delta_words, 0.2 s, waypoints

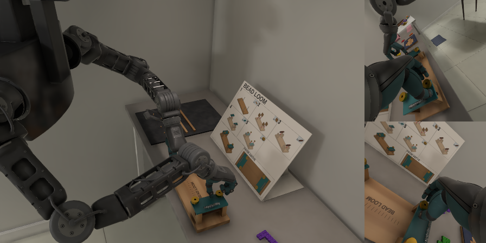R 126 771 721, 0 100 -1, 92 0 39, 36, tips 15 21 124, 24 72 126, 6 72 125, -10 40 66. L -26 770 874, -1 100 1, -39 -1 92, 36, tips 15 -21 124, 24 -72 126, 6 -72 125, -10 -40 66. Base. Camera 866, 0 56 83, 100 0 0

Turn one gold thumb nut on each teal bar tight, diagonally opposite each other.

R right 2 ccw 43 open 1t500500500i501500500m500500500r500500500 L right 1 ccw 44 close 1t500500500i500500500m500500500r500500500 B500500500
